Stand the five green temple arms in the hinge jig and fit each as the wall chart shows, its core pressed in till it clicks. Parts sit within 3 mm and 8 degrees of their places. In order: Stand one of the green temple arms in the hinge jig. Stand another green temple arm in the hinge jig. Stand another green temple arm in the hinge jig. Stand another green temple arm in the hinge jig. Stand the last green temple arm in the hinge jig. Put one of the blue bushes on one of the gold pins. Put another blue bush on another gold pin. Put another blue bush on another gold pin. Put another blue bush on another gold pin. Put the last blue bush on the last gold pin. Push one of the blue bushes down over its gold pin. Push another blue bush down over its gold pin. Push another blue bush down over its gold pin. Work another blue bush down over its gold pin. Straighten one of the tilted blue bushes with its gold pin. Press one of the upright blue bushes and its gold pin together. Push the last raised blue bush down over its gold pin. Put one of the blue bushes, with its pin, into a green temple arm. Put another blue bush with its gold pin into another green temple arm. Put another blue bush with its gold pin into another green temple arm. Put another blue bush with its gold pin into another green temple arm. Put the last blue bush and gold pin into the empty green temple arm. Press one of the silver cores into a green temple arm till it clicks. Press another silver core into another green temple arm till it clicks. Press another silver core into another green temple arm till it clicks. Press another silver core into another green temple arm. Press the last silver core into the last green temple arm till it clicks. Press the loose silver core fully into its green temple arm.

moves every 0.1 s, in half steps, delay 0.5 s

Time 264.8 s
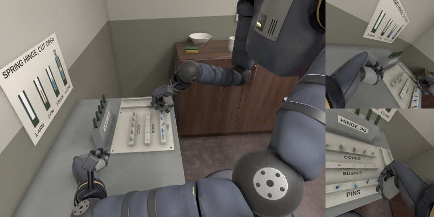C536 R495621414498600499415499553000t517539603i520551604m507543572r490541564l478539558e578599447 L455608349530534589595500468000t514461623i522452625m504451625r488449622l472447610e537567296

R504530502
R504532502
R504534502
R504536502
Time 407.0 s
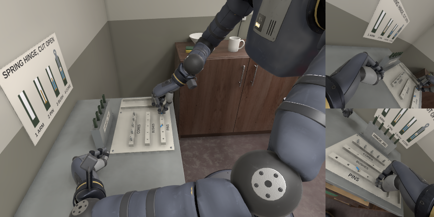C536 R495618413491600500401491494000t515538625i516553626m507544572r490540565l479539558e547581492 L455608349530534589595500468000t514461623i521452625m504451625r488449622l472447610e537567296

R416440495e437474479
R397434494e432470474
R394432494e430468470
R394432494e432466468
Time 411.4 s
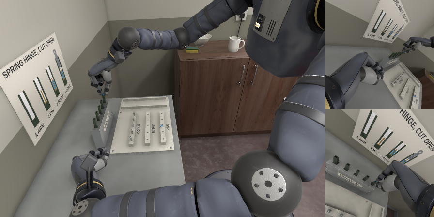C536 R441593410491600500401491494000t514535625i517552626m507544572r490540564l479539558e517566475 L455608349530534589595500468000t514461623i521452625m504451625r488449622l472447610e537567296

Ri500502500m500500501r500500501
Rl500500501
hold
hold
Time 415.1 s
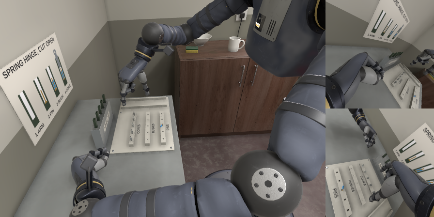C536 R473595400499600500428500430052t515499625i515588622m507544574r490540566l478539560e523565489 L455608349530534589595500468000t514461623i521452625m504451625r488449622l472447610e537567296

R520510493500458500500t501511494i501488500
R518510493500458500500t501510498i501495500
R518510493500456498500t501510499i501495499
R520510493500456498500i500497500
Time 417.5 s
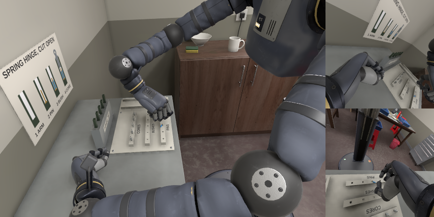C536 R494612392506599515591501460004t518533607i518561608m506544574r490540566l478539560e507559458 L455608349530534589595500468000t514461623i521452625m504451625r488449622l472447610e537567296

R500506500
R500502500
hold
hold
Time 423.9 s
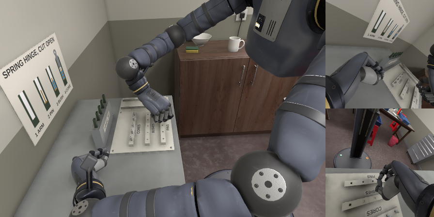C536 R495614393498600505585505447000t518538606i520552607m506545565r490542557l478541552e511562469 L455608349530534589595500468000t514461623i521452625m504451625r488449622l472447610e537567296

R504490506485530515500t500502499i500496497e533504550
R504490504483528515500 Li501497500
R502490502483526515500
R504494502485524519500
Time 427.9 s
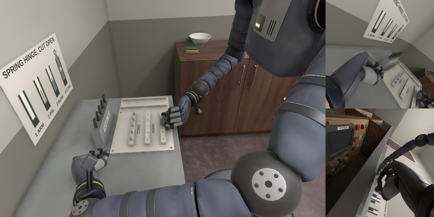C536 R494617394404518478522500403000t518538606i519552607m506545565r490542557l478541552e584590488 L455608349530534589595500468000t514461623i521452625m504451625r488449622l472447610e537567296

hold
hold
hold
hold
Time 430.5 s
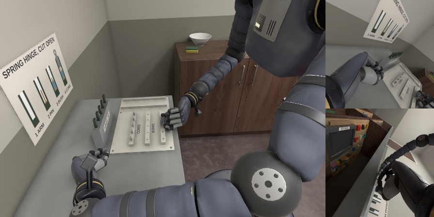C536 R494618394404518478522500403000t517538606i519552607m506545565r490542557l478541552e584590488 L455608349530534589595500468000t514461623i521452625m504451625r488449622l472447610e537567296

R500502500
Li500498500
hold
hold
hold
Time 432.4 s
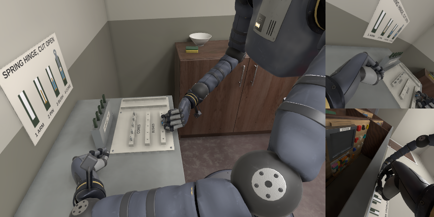C536 R494619394404517478522500403000t518537606i519552607m506545565r490542557l478541552e584590487 L455608349530534589595500468000t514461623i521452625m504451625r488449622l472447610e537567296

Rm500500506r500499504
Rm500499504r499500503l500500503
Rm500499503r500500502l500500502
Rr500500502l500500502 Li500498500
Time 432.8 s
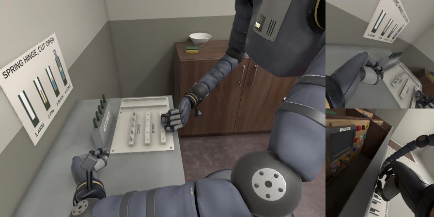C536 R494619394404518478522500403004t518533606i518560607m506544567r490542559l478541553e584590487 L455608349530534589595500468000t514461623i522452625m504451625r488449622l472447610e537567296

Rr500500502
Rr500499502
hold
hold
hold
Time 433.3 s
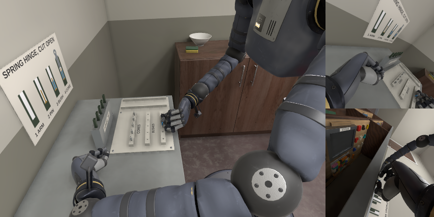C536 R494619394404518478522500403005t518533606i518562608m506543574r490541565l479539559e584590487 L455608349530534589595500468000t514461623i522452625m504451625r488449622l472447610e537567296

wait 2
Re506502494
Re508502494
Re508504492
Re510504491
Re513504487
Re519506483
R502502500
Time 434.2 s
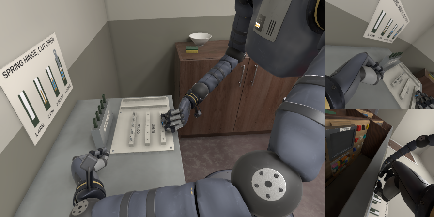C536 R494619394404517478522500403005t518533606i518562608m506543574r490540566l479539559e584590487 L455608349530534589595500468000t514461623i521452625m504451625r488449622l472447610e537567296

R504502500
R508498502
R512496503
R514490503
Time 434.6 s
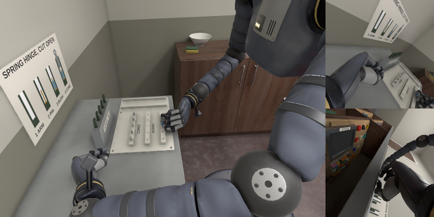C536 R494619394404517478522500403005t518533606i518562608m506543574r490540566l479539559e586590486 L455608349530534589595500468000t514461623i521452625m504451625r488449622l472447610e537567296

R514484503
R512480503496504498500
R508478502492512494500
R506478500483522489500
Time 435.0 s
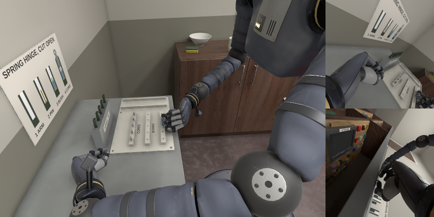C536 R496619394404518478522500403005t518533606i518562608m506543574r490540566l479539559e588590486 L455608349530534589595500468000t514461623i521452625m504451625r488449622l472447610e537567296

R502482498475532485500e551514451
R500486496471540482500e560518433
R498486496469544480500
R496488498469544478500
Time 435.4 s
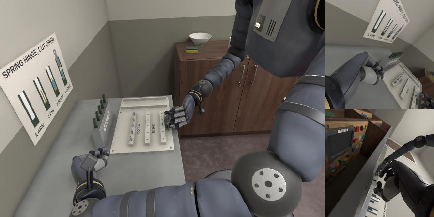C536 R498616395404518480520498402005t518533606i518562608m506543574r490540566l479539559e587589489 L455608349530534589595500468000t514461623i521452625m504451625r488449622l472447610e537567296

R494486498469544480500e536508428
R494486498467544480500e507508448
R494486498467544480500e486512463
R494486500469542480500e474514467
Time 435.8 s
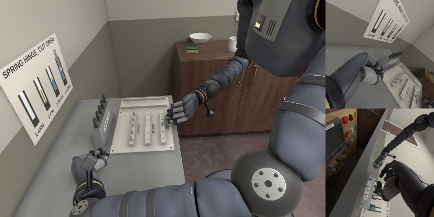C536 R499612395404529500493478403005t518533606i518562608m506543574r490540566l479539559e600592476 L455608349530534589595500468000t514461623i521452625m504451625r488449622l472447610e537567296

R494488500469542480500e468514466
R494490498469544480500e460514462
R494494498469544478500i500499500e456514460
R494500500469544478500t500504501i500495500e452512461
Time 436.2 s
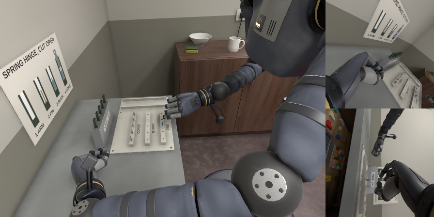C536 R498610396414547522457459419005t518533606i518562608m506543574r490540566l479539559e602594463 L455608349530534589595500468000t514461623i521452625m504451625r488449622l472447610e537567296

R494504500469544478500e461508454
R494506502469544480500t500504500i501495500e467506452
R496508502469544480500i501495500e465504454
R496508502469542478500i501495500e454502464
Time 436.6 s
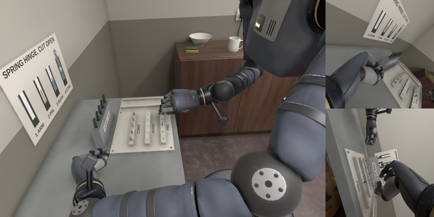C536 R497608396433566533428452449005t518533606i518562608m506543574r490540566l479539559e594597456 L455608349530534589595500468000t514461623i521452625m504451625r488449622l472447610e537567296

R494508502467542478500t500497500i500499499e444500473
R494508502467544480500t500500499i500497498m500500499r500500498l500500499e441500479
R496510504469544478500t500502500i500498500m500501500r499500500l500500501e441498483
R496510504471542478500t500504500r500500501l500500501e449496485
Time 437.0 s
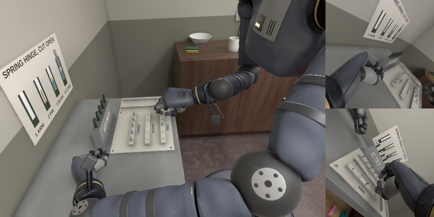C536 R497610396456583533410457488000t518537607i519556608m506543574r490540566l479539559e586598446 L455608349530534589595500468000t514461623i521452625m504451625r488449622l472447610e537567296

R496510504471540480500t500504500r500500501e457494486 Li500497500
R496510504475534483500t500504500i500499500m500500501e467496492
R498512504481526487500t500500499i500499499e474496499
R498514502488516493500t500502499i500496498m500500499r500500498l501500498e480498507
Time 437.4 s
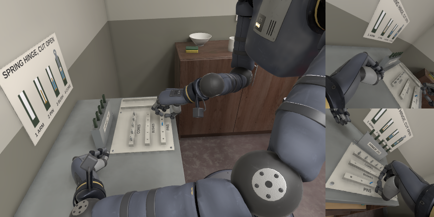C536 R497613396480596521407474528000t518536606i519552607m506543573r490540565l478539559e573598441 L455608349530534589595500468000t514461623i521452625m504451625r488449622l472447610e537567296

R498516502i501496498m500500497r500500497e487500513
R500514502m500500497r500500497l501500497e491500515
R500508500m500500497r500500497e489498513
R500504500m500500497r500501498l500500498e490498509
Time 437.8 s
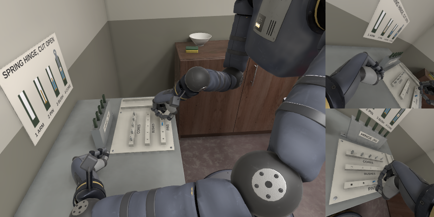C536 R497615396497600504417496556000t517540607i519552608m506544574r490540566l478539560e566597439 L455608349530534589595500468000t514461623i521452625m504451625r488449622l472447610e537567296

R500502500r500501498l500501498
hold
hold
hold
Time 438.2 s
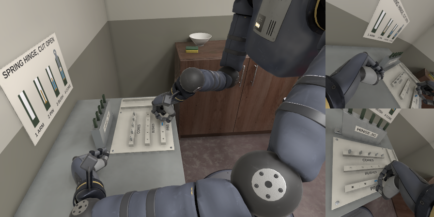C536 R496618396500600500420500560000t517540606i520551608m507544571r490540563l479539557e563597442 L455608349530534589595500468000t514461623i521452625m504451625r488449622l472447610e537567296

Re494500504
R502502502
Rt500502499i500498499e492500508
R500502500
R500502500t500501499
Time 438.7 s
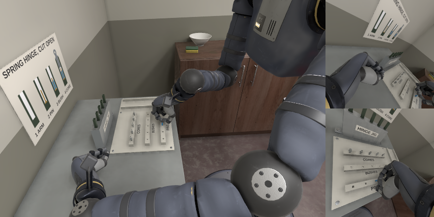C536 R496619396500600500420499560000t517540606i520551608m507544569r490541561l479540555e563597443 L455608349530534589595500468000t514461623i521452625m504451625r488449622l472447610e537567296

R500502500
hold
hold
hold
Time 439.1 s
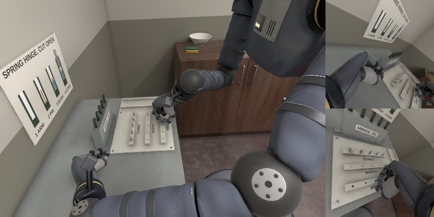C536 R497619396500600500420499560000t517540606i519551608m507544569r490541561l479540555e561597444 L455608349530534589595500468000t514461623i521452625m504451625r488449622l472447610e537567296

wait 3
R498500502
R498502502
hold
hold
R502502500
R502504500
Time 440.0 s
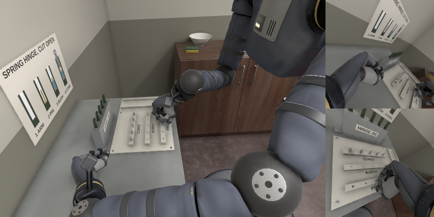C536 R496620396500600500420500560000t517539606i519551608m507544569r490541561l479540555e561597444 L455608349530534589595500468000t514461623i521452625m504451625r488449622l472447610e537567296

R500506500
R500508500
R502508500t501502500
R502510500
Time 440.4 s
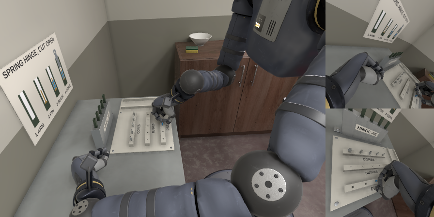C536 R496620397500600500420499560000t517539606i519551608m507544569r490541561l479540555e561597444 L455608349530534589595500468000t514461623i521452625m504451625r488449622l472447610e537567296

R502512500
hold
hold
Ri501496498
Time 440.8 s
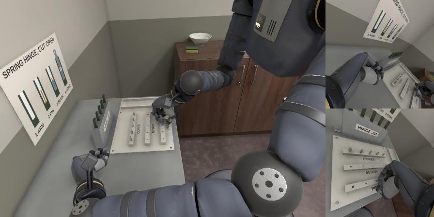C536 R496620396499600500420499560000t517540605i519551608m507544569r490541561l479540555e562597444 L455608349530534589595500468000t514461623i521452625m504451625r488449622l472447610e537567296

hold
hold
R502508500
R500506500
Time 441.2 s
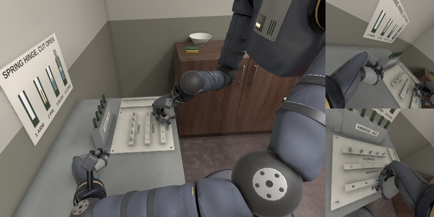C536 R497621396499600500420499560000t517540604i519552608m507544569r490541561l479540555e562597444 L455608349530534589595500468000t514461623i521452625m504451625r488449622l472447610e537567296

R500504500
R500502500
hold
R500500500
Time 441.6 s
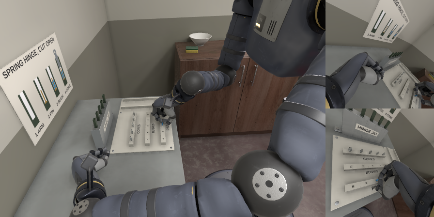C536 R497621397499600500420499560000t517540604i520552608m507544569r490541561l479540555e562597444 L455608349530534589595500468000t514461623i521452625m504451625r488449622l472447610e537567296

hold
R500500500t500501500i500498499
R500498500t500499500i500502499m500500502r500500502l500500502
Rt500495501i499507500m500500504
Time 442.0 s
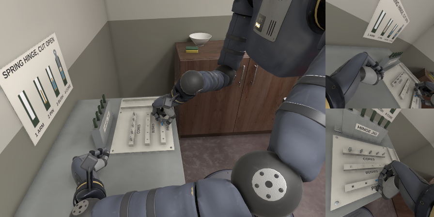C536 R497620397499600500420499560000t517540605i520552608m507544569r490541561l479540555e562597444 L455608349530534589595500468000t514461623i521451625m504451625r488449622l472447610e537567296

Rt500494501i499508500m500500504r500499503 Li500498500
Rt500496500m500500503r500500502l500500502 Lt501497499
Rt500499500r500500502
Rr500500502
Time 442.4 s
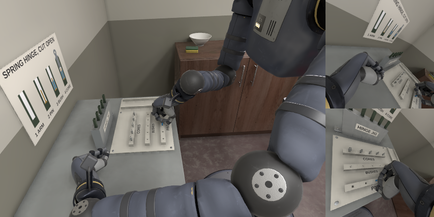C536 R497620397500600500420500560000t517539606i520552608m507544569r490541561l479540555e562597444 L455608349530534589595500468000t514461623i521451625m504451625r488449622l472447610e537567296

R500496500l500499501 Lt501497500
R500492500t500504500i500496500m500500501
R500494498i500495500
Ri500495500
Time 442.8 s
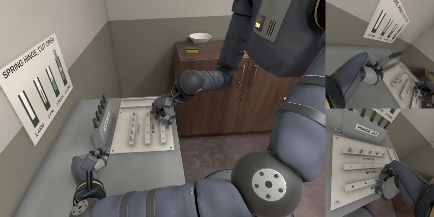C536 R496620397500600500420500560002t517534606i519560608m507543574r490540565l478540558e561597444 L455608349530534589595500468000t514461623i521452625m504451625r488449622l472447610e537567296

Rt500502500i500495500
Ri501496500
Rt500503500
Rt500504500 Li501498500
Rt500499500i500499499
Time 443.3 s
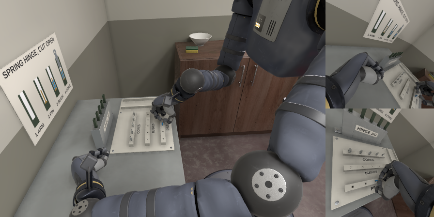C536 R496619396500600500420500560000t517538606i519556608m507543574r490540566l478539559e561597444 L455608349530534589595500468000t513460624i521451625m504451625r488449622l472447610e537567296

Rt500501499i500496498m500500498r500500499l501500499 Lt501498499
Rm500500497r500500497l501500498
R500502500m500500497l501500497
Rt501502499m500500497r500500497
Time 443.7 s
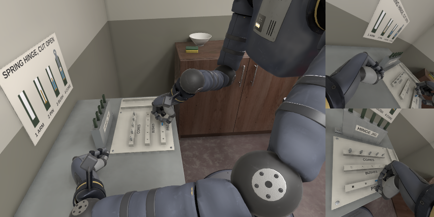C536 R496619396500600500420500560000t517540607i519552609m507543574r490540566l478539559e561597444 L455608349530534589595500468000t513460624i521452625m504451625r488449622l472447610e537567296

Rm500500497r500501498l500501498
R500502500
Rr499501499
Li500498500
hold
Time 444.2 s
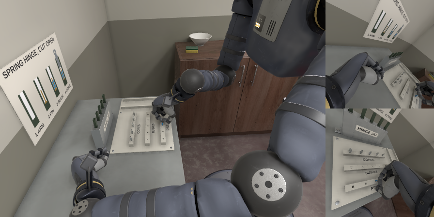C536 R496619396500600500420500560000t517539606i519551608m507544571r490540563l479539557e561597444 L455608349530534589595500468000t513461623i522452625m504451625r488449622l472447610e537567296

Ri500498499r500500499
Lt501497499
hold
Ri500499499
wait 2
R500502502
hold
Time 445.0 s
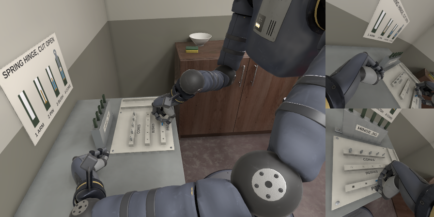C536 R496619396500600500420500560000t518539606i519551608m507544569r490541561l479541555e561597444 L455608349530534589595500468000t513460623i521452625m504451625r488449622l472447610e537567296

hold
R502502500
hold
R500502500
R500504500 Lt501498499
R500506500i500498498
R502508500
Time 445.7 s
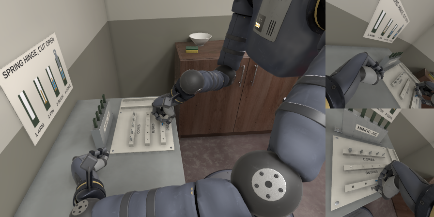C536 R497620396500600500420500560000t518540606i519551608m507544569r490541561l479541555e562597444 L455608349530534589595500468000t513460623i521452625m504451625r488449622l472447610e537567296

R502510500i501497499
R502512500
hold
R502512500t500501501i500496498
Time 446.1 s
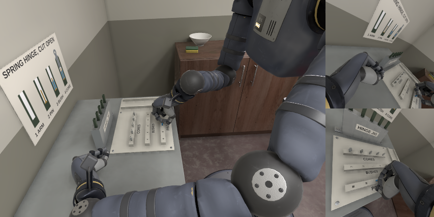C536 R496620396499600500420499560000t518540605i519552608m507544569r490541561l479541555e562597444 L455608349530534589595500468000t513461623i521452625m504451625r488449622l472447610e537567296

hold
hold
hold
hold
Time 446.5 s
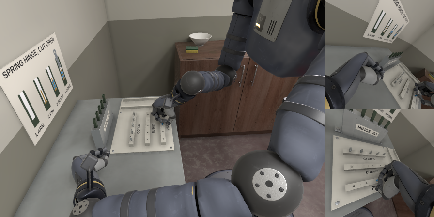C536 R497620396499600500420499560000t518540605i520553608m507544569r490541561l479541555e562597444 L455608349530534589595500468000t513461623i521452625m504451625r488449622l472447610e537567296

R500510502
R500508500
R500506500
R500504500
R500502500
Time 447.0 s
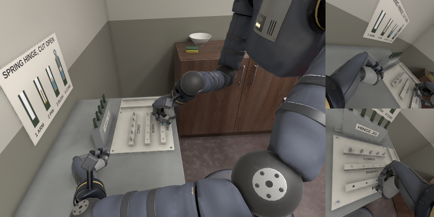C536 R497621396499600500420499560000t517541604i519553608m507543569r490541561l479541555e562597444 L455608349530534589595500468000t513461623i521452625m504451625r488449622l472447610e537567296

R500500500 Lt501497500
hold
R500500500t500500501i500499499m500500501r500500501l500499501
Rt500499501i500501500m500500502r500500502l500499502
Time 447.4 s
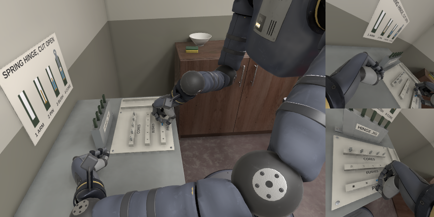C536 R497620396499600500420499560000t517540605i519552608m507543569r490541561l479541555e562597444 L455608349530534589595500468000t513461623i521452625m504451625r488449622l472447610e537567296

R500500500t500494501i499506500r500500504l500499503
Ri499507500m499500502r500499503
Rm499500502r500500502
Rm500500502r500500501l501500501
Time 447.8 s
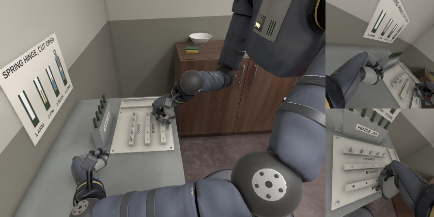C536 R496620396499600500420499560000t517540605i519552608m507543569r490541561l479540555e562597444 L455608349530534589595500468000t513461623i521452625m504451625r488449622l472447610e537567296

R500498500m500500502
R500496500
R500494500m500500501
R500494500r500500501l500500501
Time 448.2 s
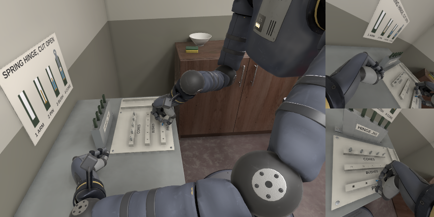C536 R497620396500600500420500560001t517535606i518559608m506543571r490540565l478539558e562597444 L455608349530534589595500468000t513460624i521452625m504451625r488449622l472447610e537567296

Rm500500501
hold
Rt500504500i500496500
Rt500505500i501495500
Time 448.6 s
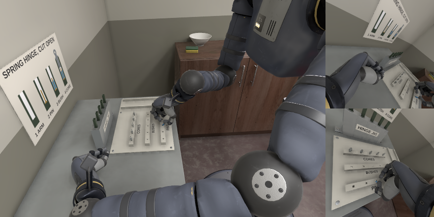C536 R497620396500600500420500560002t517534607i518560608m506543573r490540565l479539559e562597444 L455608349530534589595500468000t513460624i521452625m504451625r488449622l472447610e537567296

Ri501495500
Ri501495500
Rt500501500i500496500
Rt500503500
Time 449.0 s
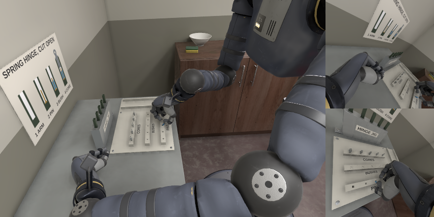C536 R496619396500600500420500560001t517535607i518559608m506543574r490540566l479539560e561597443 L455608349530534589595500468000t513460624i521452625m504451625r488449622l472447610e537567296

Rt500504500i500498499
Rt500501499i500498499
Rt501502498i501496498m500500498r500500498l500500498
R500502500m500500497r500500497l500500497
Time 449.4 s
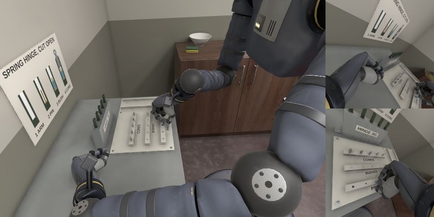C536 R496619396500600500420500560000t517539607i519553608m506543574r490540566l479539560e561597443 L455608349530534589595500468000t513460623i521452625m504451625r488449622l472447610e537567296

Rm500500497r500500497
Rt500502499m500500497r500500497l501501498
Rr500501498l501501498
R500502500m500501498r500501498
Rl500500499
hold
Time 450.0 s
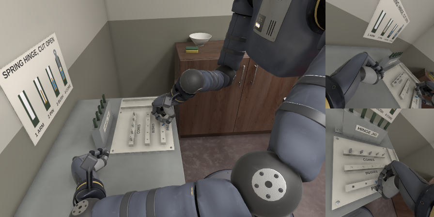C536 R496619396500600500420500560000t518540606i519551608m506543571r490540563l478539557e561597443 L455608349530534589595500468000t513460623i521451625m504451625r488449622l472447610e537567296

R500502500
Ri500498499
hold
Rt500501499
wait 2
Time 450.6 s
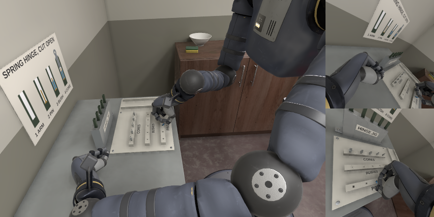C536 R496620396500600500420500560000t518540606i519551608m506544568r490541561l479540555e562597443 L455608349530534589595500468000t513460623i521451625m504451625r488449622l472447610e537567296

hold
R502500498
hold
Li500498500
R500502500
hold
R500502502
